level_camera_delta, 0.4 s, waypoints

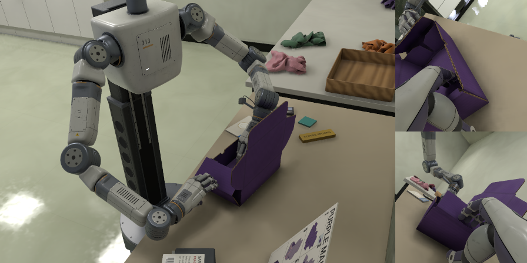R -40 900 941, 50 65 57, 42 -76 49, 61, tips 15 9 124, 21 85 125, 5 86 125, -13 85 122, -28 88 109. L 133 947 1182, 5 100 -3, 68 -1 74, 96, tips 15 13 123, 21 -105 124, 4 -107 125, -13 -107 121, -28 -103 103. Base. Camera 964, -4 57 82, 100 7 0

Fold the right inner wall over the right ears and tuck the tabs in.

R529481531508500493499t500500500i500500500m499499501r500500500l500499500 L503518507508500496493t500500499i500500500m501520504r500501500l500499499
